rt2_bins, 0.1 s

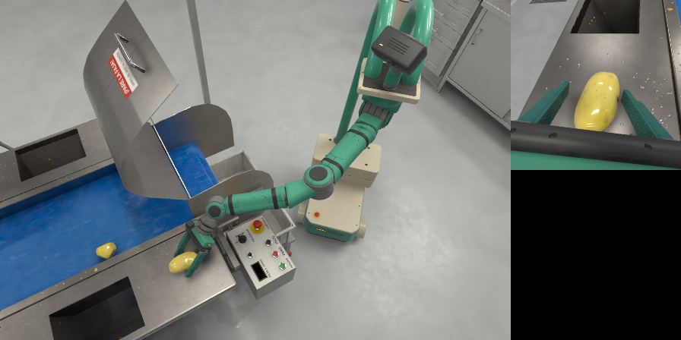R 819 -600 985, 67 -33 -66, -62 -75 -25, 98. Camera 1171 -201 2309, -53 -16 -83, -28 96 0

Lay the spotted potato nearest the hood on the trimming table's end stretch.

0 127 129 129 128 128 128 60
